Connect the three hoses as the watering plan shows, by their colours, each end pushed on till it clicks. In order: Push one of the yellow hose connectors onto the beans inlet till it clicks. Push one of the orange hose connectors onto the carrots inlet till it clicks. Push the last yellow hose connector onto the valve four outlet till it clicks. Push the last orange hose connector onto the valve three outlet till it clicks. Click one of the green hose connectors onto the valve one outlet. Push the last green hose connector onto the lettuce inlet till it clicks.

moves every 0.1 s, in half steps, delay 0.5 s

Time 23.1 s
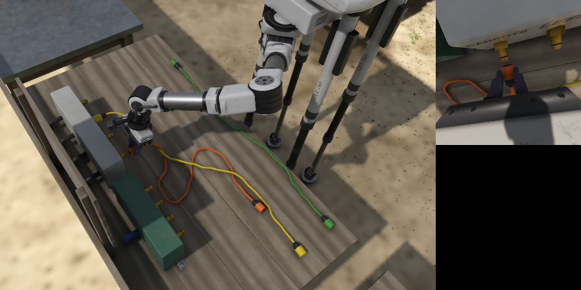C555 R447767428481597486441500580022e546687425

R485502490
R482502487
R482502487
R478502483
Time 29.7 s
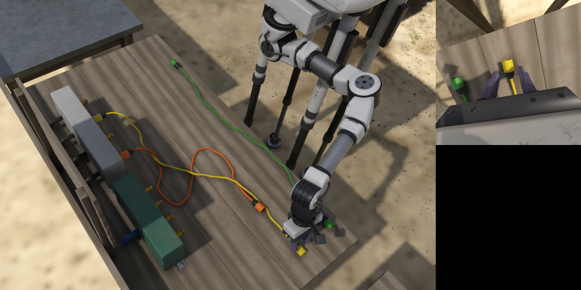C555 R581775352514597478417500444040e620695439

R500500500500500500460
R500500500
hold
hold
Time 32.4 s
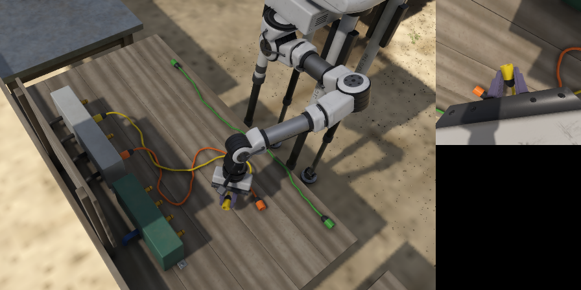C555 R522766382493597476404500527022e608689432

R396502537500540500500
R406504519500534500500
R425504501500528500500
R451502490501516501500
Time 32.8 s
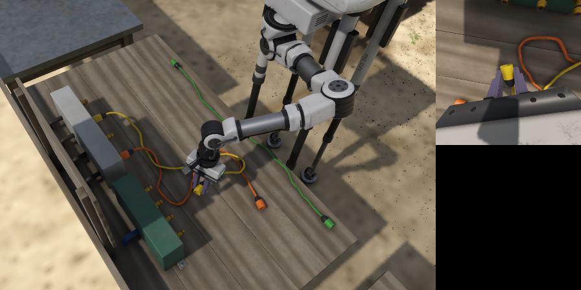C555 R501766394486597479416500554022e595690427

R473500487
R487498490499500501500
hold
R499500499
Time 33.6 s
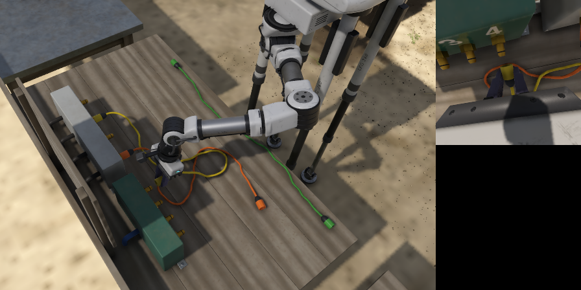C555 R472767399480597486440500580022e573695421

R493502493
R493502493500502500500
R492502491
R490500493
R490500493
R490498493
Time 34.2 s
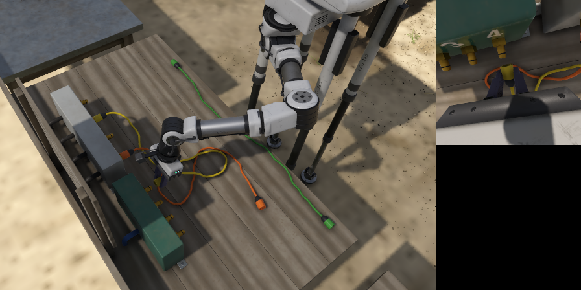C555 R471767398480597485440500580022e572696421

R490500493
R490500493
R490500493
R489498494
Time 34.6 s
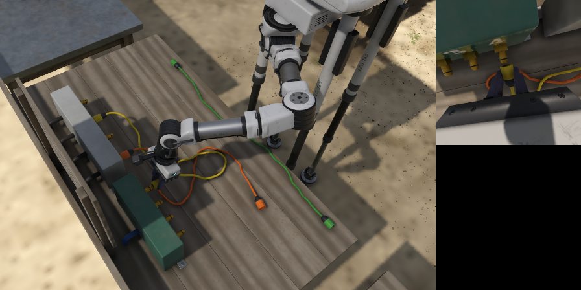C555 R469768397480597485440500580022e570696421

R489498494
R486498494
R485498493
R483498491
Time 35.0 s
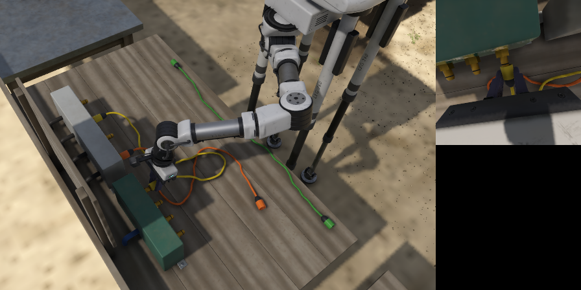C555 R468768395481597485440500580022e568697421

R483498491
R480498488
R476498487
R475498486
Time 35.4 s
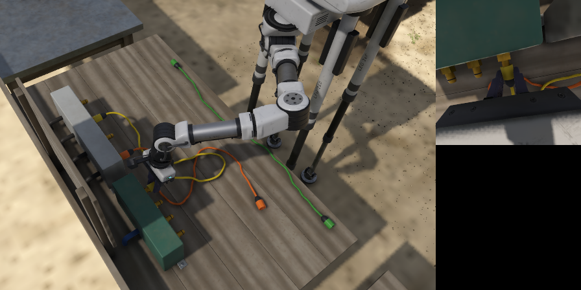C555 R467768394481597486440500580022e566697421

R473498484
hold
hold
R487498493
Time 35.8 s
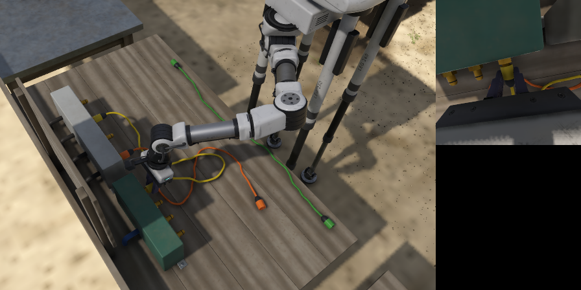C555 R466768393483598487440500580022e564698421

R494500497494500508500
R499500501
R503502503
hold
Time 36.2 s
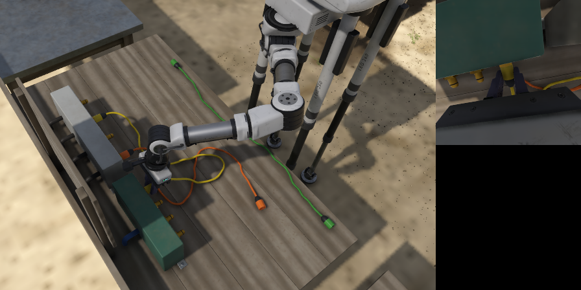C555 R465768393483598487440500580022e562698421

R503500503
hold
hold
R503500503501500501518
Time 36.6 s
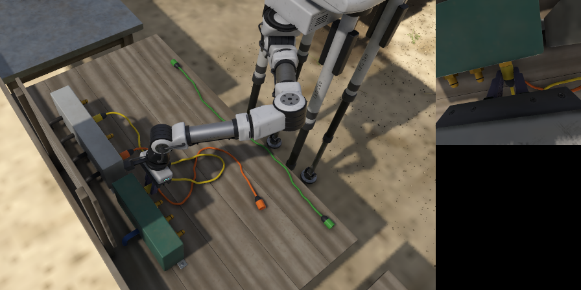C555 R465768393481597485440501580022e564698421

R501500501
R501498501
R504496501500498500500
R513480504500490500500
R527466505500480500500
R552462508500472500500
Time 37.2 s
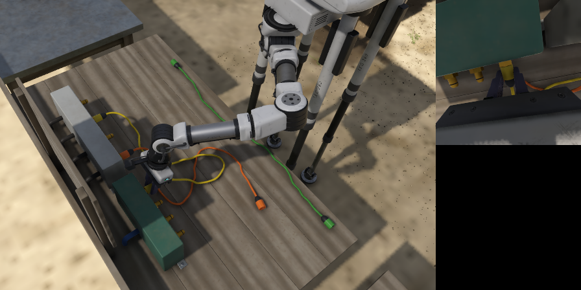C555 R465768393480597485440500580022e565698421

R575470508500464500500
R590478504500462500500
R595486502501462499500
R596494501501462499500
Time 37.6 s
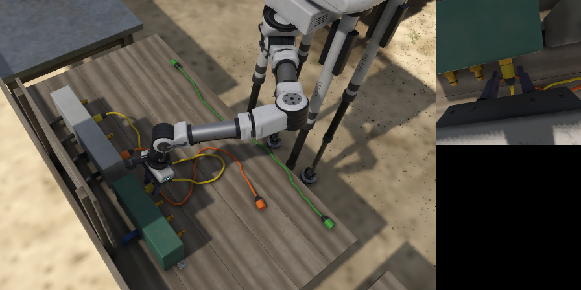C555 R466766393480597484438500579040e566696421

R593498501501460499500
R595500500500460500500
R595502500500462500500
R595502497501462499500e566492528
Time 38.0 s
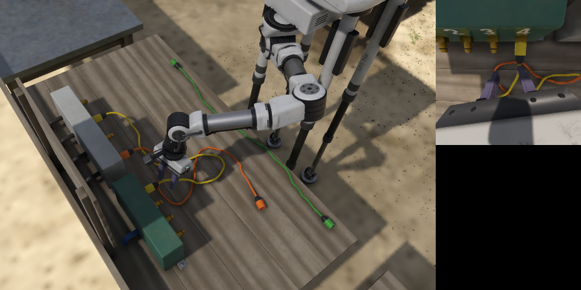C555 R480759394484596479421500561040e578689423

R595504497501462499500e570520523
R595506497501462499500e569524525
R595508497500462500500e562506532
R593508495500462500500e558496536
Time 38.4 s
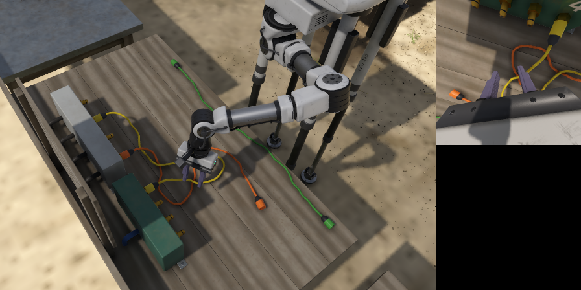C555 R500758395490597476407500536040e593684428

R593512495501462499500e552496536
R595516494501462499500e550500537
R589518494501462499500
R574524492500466500500
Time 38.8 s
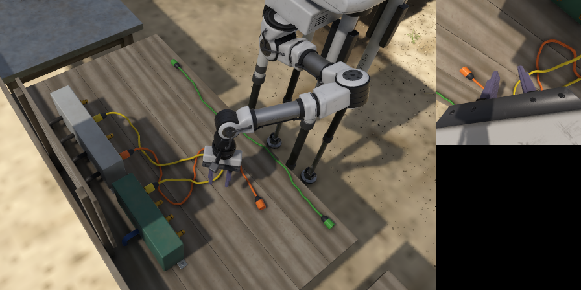C555 R521759394497597474400500509040e608685434

R554530492499472499500
R530528493499484499500
R513522493
R501514496
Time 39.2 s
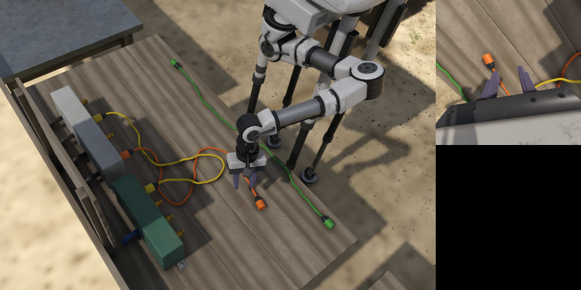C555 R541761393505597475402500481040e620685442

hold
R500502500
hold
hold
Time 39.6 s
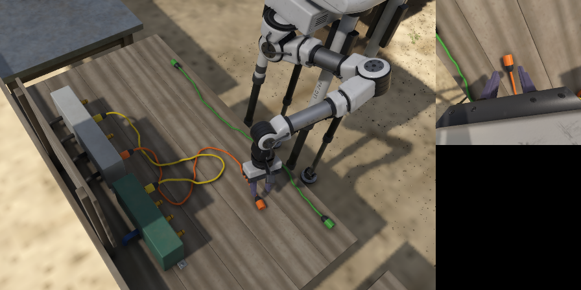C555 R553767392510597476408500461040e625686446

hold
R499518493501502501500
R500536486503504500500
R503546486
R503544489500502500500
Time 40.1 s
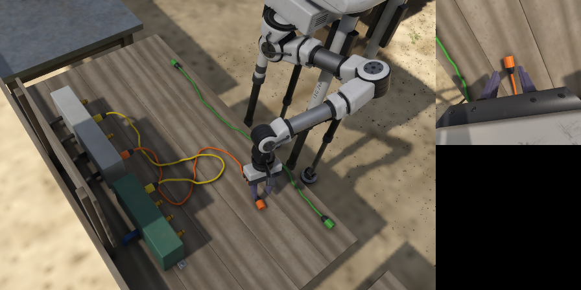C555 R553769391510596476408500461040e625687445

R503534492
R503524494
R501512496
hold
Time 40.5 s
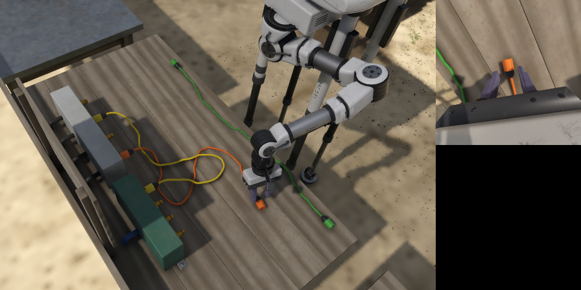C555 R553774389510597477407500463040e625690444

hold
R500500500500500500460
hold
hold
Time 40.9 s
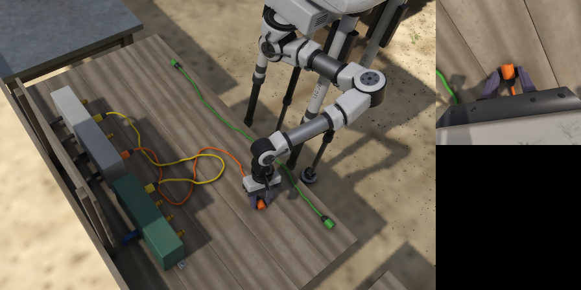C555 R554780388509597477407500464040e625694443

hold
hold
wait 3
R494482500500508500500
R483464500500520500500
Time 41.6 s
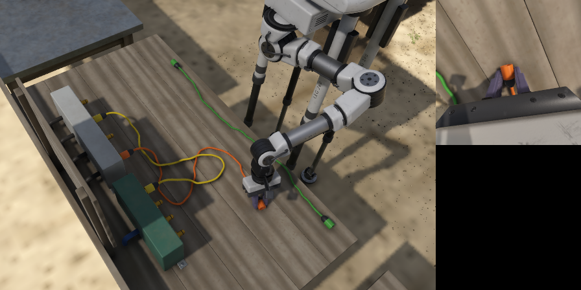C555 R554781388509597477407500464023e624694442

R463456500500528500500
R445458501500534500500
R432464502500538500500
R426472502500538500500
R424480502501538501500
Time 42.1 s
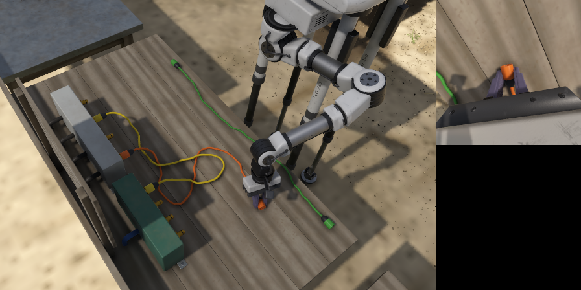C555 R553779388509597476406500466022e625694443

R422486503501538501500
R422490506499538501500
R422490506499538501500
R421492508500538500500
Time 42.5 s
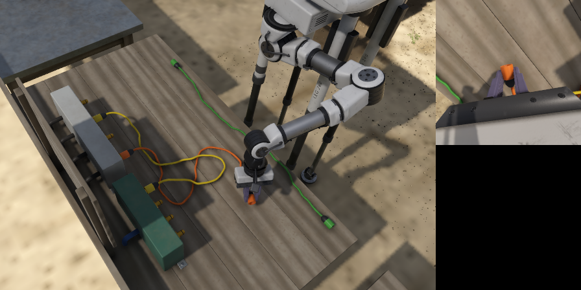C555 R543771388503597475401500489022e621690440

R421496508501538501500
R421498508501538501500
R422498506500536500500
R422498503499536501500
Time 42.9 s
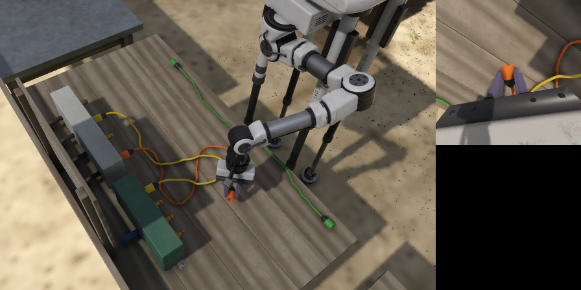C555 R526767388496597476401500517022e612690435

R422500501499538501500
R422502495500538500500
R424502491500536500500
R437504484500532500500
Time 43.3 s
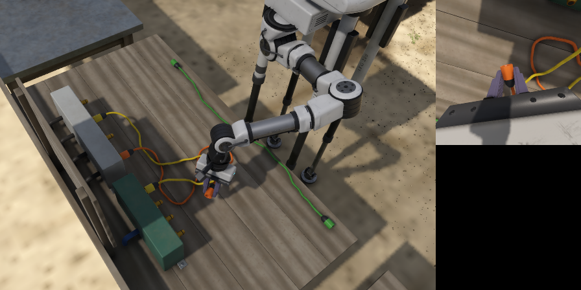C555 R510766390489597479410500544022e602693429

R451504481499528501500
R468502481499516501500
R478500486
R487498490
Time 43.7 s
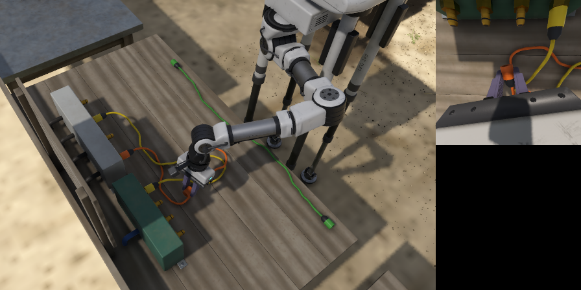C555 R493766390484597482425500567022e589696424

hold
R499500499
hold
hold
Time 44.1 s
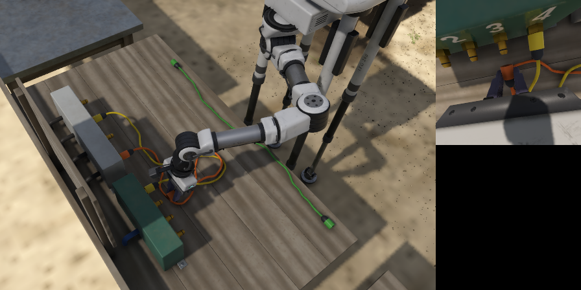C555 R482767387481597486440500580022e580699421

hold
R496500499
R489502494
R485502490
R482500487
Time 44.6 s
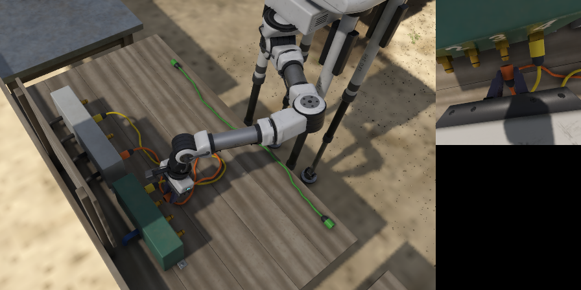C555 R480767385481597485440500580022e578700421

R482500487
R483500488
R486498489
R485498487
R480498486
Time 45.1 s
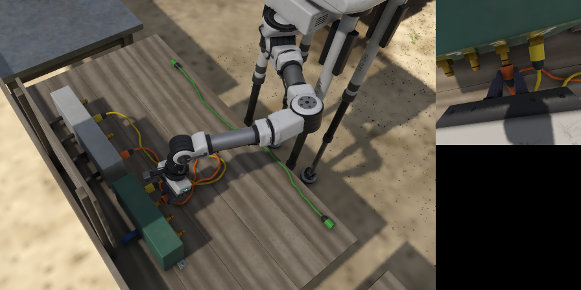C555 R478768384481597486440500580022e576700421

R479498484
R476498481
R473498478497500506500
R476498481
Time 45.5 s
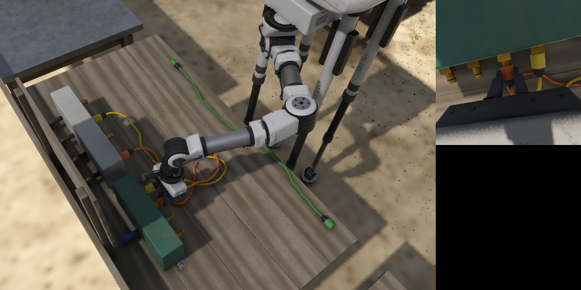C555 R476768382482597486440500580022e572701420

hold
hold
R486500489494500508500
R494500494
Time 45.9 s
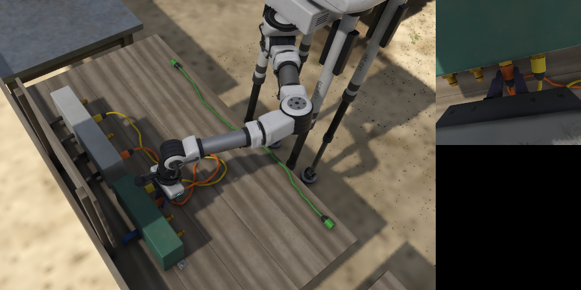C555 R474768381483598487440500580022e568701420

R500500500
R504502504
hold
hold
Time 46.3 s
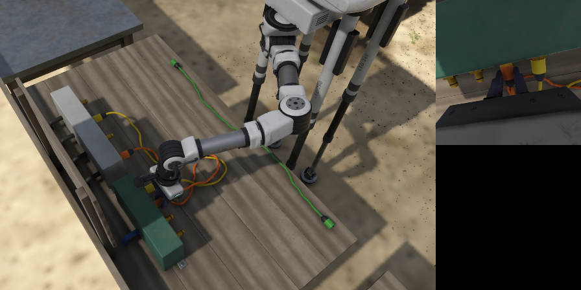C555 R474768381483598488440500580022e568701420

R503500503500500500518
R501500501
R500498500
R503494500
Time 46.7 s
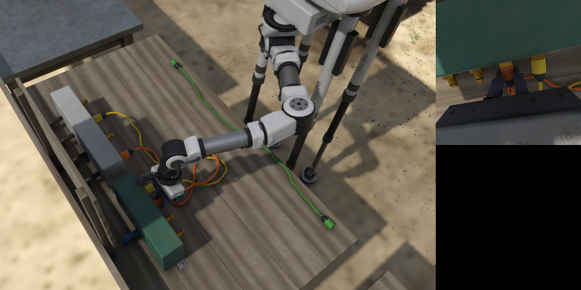C555 R474768381480597486440500580022e571701420

R514478503500492500500
R531460506500480500500
R564454508500472500500
R593460507500466500500
R610472501501462499500
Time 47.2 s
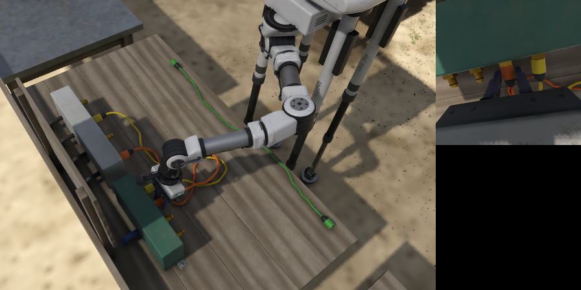C555 R474768381480597485440500580038e571701420

R613482498501462499500
R615492497501462499500
R616496496500462500500
R616498496500464500500
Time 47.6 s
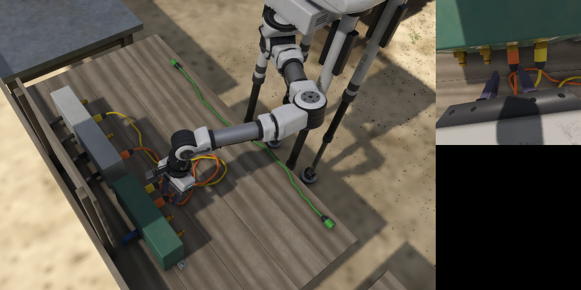C555 R483760382482597482428500570040e577696422

R616500496501464499500
R616504496501462499500
R616506496501462499500
R616504493501462499500e565498546
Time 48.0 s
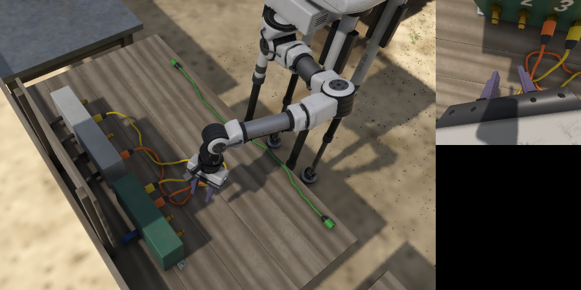C555 R507756382488597478412500547040e596689427

R616504493501462499500
R613508493500464500500
R615508491499464499500
R615508491499462499500
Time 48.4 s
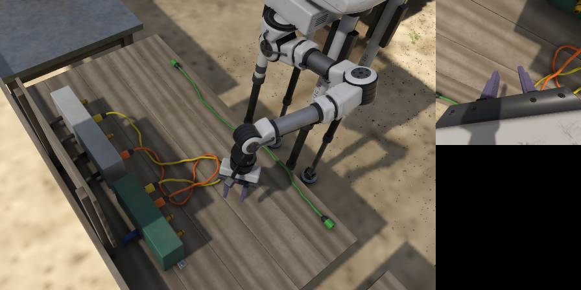C555 R532756381494597475402499521040e613686437

R615510491501462499500
R613512493501462499500
R615514491500462500500
R613518490500464500500
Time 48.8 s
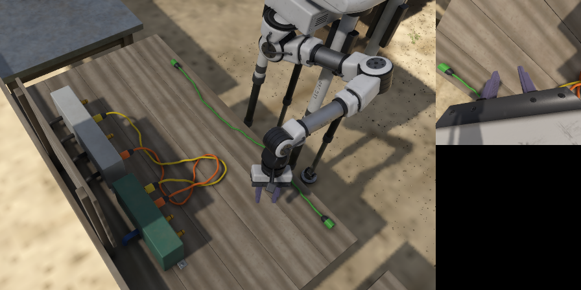C555 R557757379501597475400499494040e627686447

R610520490500464500500
R592526491499468499500
R569528491499472499500
R540528492
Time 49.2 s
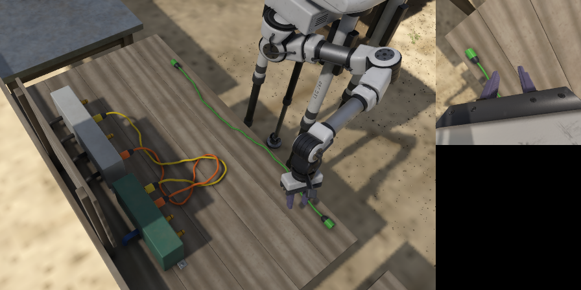C555 R582760378509597476406500466040e636685457

R514522495
R503514497500500500500
R500506497
hold
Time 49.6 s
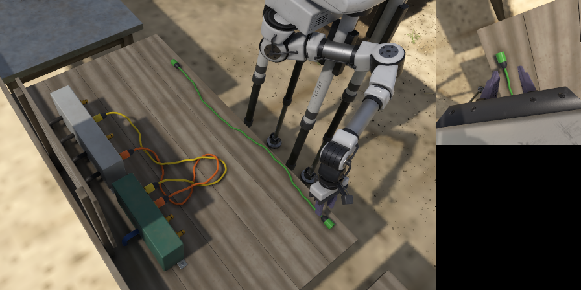C555 R603765376514597479417500444040e641687464

hold
hold
R503518497
R506538494
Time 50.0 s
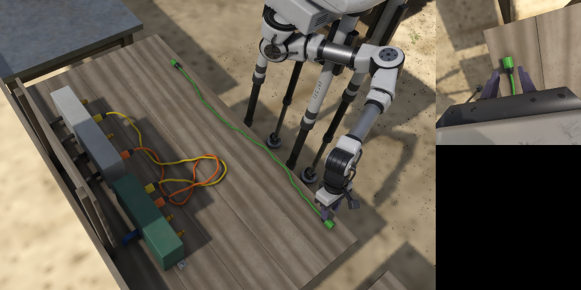C555 R607769375515597479420500441040e642690464

R507548490
R507546490
R506536492
R504526496
R503512497
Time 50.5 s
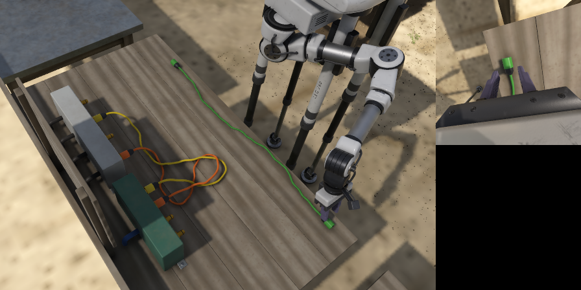C555 R607770375515597479419500441040e642691464

hold
hold
R500500500500500500460
hold
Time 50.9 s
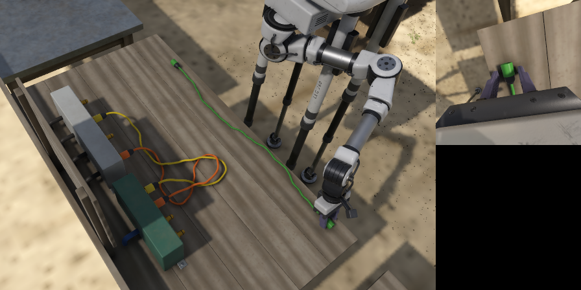C555 R608779373515597480419500441040e642696462

hold
hold
hold
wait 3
R486480500500510500500
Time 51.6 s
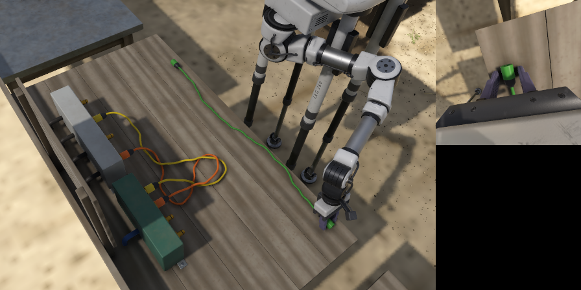C555 R609781373515597479419500441039e642697461

R469460497500520500500
R442452495500530500500
R417460495500536500500
R401470493500540500500
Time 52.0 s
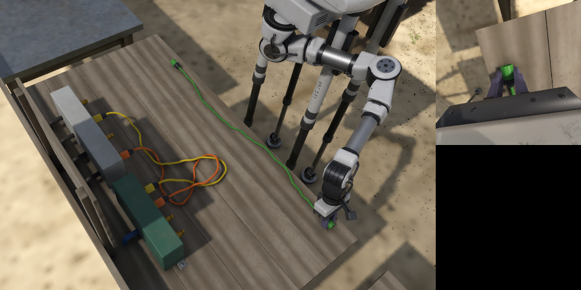C555 R609781373515597479419500441022e642697461

R398478493501540499500
R397482495500540500500
R397486495501540501500
R397490495501540501500
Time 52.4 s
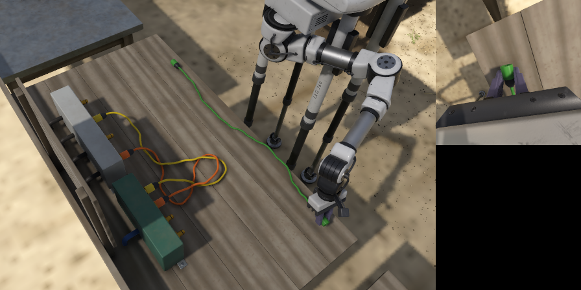C555 R600773372511597477411500455022e640694461

R397492495500538500500
R397494497499538501500
R397494497500540500500
R397496497500540500500
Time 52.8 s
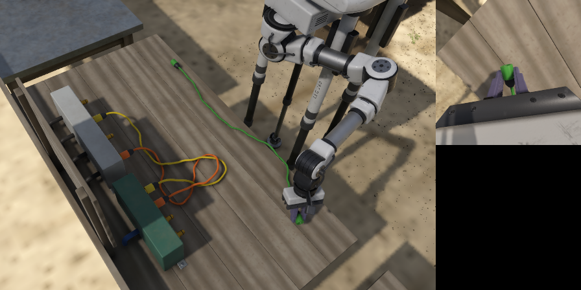C555 R578769370505597475401501483022e634691453

R395498496501540501500
R395498496500540503500
R397498497499540501500
R398500496500538500500
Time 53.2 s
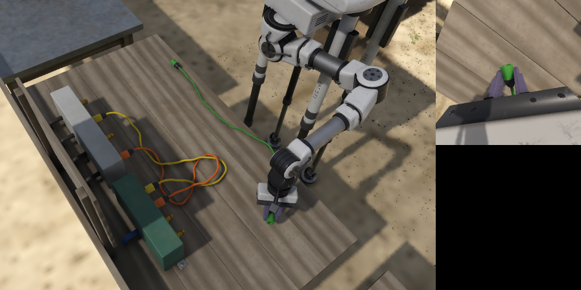C555 R556767370497597475401500512022e626692444

R397502492500538500500
R397502489500540500500
R401502485499540501500
R415502479499538501500
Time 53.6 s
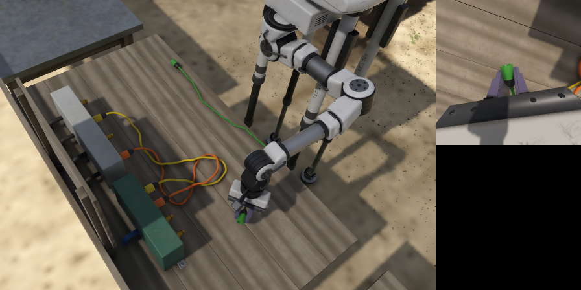C555 R534767369490597478409500540022e614695435

R432504477500536500500
R455502480500524500500
R475500486
R490498490
